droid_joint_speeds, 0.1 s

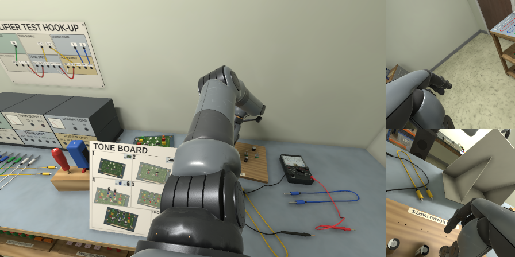R joints -23 107 -102 63 35 94 -7, -35 -675 69, 1 4 -100, 49 87 4, 11, tips 17 27 124, 25 66 125, 6 44 75, -13 40 67. L joints 55 74 -22 121 72 -96 51, 556 242 384, 0 0 -100, -100 0 0, 96, tips 17 13 122, 29 -106 123, 6 -107 125, -18 -107 121. Torso joints 687. Base. Head -83 35. Camera 61 -87 608, 10 -81 -58, -99 -12 0

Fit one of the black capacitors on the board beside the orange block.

[-0.28, -0.38, -0.15, -0.62, -0.08, 0.23, -0.66, 0.89, 0.000, 0.000, 0.000, 0.000, 0.000, 0.000, 0.000, 0.000, 0.000, 0.000, 0.000, 0.000, 0.00, 0.00, 0.00, -0.01, 0.00, 0.00, -0.01, 0.00, 0.000, 0.000, 0.000, 0.000, 0.000, 0.000, 0.000, 0.000, 0.000, 0.000, 0.000, 0.000, 0.000, 0.000, 0.000, 0.00, 0.00, 0.00]
